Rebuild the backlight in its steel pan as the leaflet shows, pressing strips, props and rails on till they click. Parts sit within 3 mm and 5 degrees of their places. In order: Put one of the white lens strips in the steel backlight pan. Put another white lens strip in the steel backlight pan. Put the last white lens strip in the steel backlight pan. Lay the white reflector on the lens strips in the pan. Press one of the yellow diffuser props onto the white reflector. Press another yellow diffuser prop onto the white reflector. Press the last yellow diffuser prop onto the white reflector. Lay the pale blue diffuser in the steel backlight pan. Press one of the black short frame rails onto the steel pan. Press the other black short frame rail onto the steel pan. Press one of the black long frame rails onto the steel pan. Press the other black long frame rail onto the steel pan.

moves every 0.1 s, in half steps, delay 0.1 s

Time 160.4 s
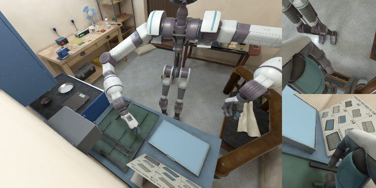C548 R467727357506598480562481424002t524542633i527574635m509554593e412652491 L633694365507589454525454415025t521465653i530419655m506419655e719607426

R543546468507460490500
R538552474505464489500
R531554480505472491500e548540446
R515538488e529522465
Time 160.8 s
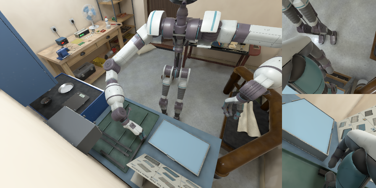C548 R475737352517598487578478441002t524542633i527574635m509554593e422661478 L633694365507589454525454415025t521465653i530419655m506419655e719607426

hold
R499500502500500500500
hold
hold
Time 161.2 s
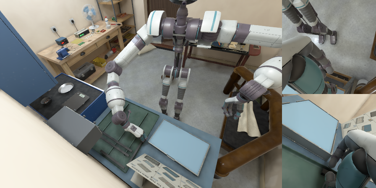C548 R476739351518598487579478442002t524542633i527574635m509554593e423662477 L633694366507589454525454415025t521465653i530419655m506419655e719607426

R507512495502500501500
R513522491
R516528490
R510526494
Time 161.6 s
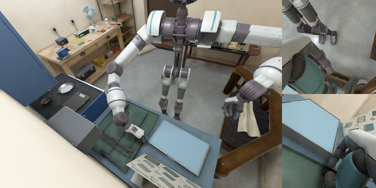C548 R478743350518598488579479442002t524542633i527574635m509554593e425664475 L633694365507589454525454415025t521465653i530419655m506419655e719607426

R504516497
R496506503501500503500
R493502505504500509500
R490504506507500513500
